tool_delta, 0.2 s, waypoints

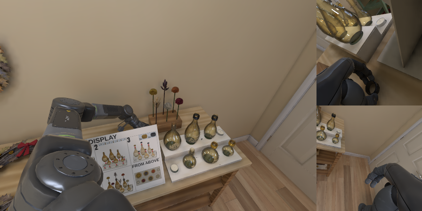R 533 230 -98, 0 100 0, 30 0 95, 43, tips 15 18 124, 24 76 126, 7 76 125, -10 40 66, -21 39 60. L -87 665 521, 0 100 0, -97 1 23, 26, tips 15 -27 124, 24 -68 125, 6 -68 125, -10 -40 59, -21 -40 53. Base. Head 43 37. Camera 1495, 0 60 80, 100 0 0

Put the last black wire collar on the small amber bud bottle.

R500500500500500500501t500501500i500499500r500500500l500500499 L500500452500500499486t500494498i499504499m500503499r500499498l500499499
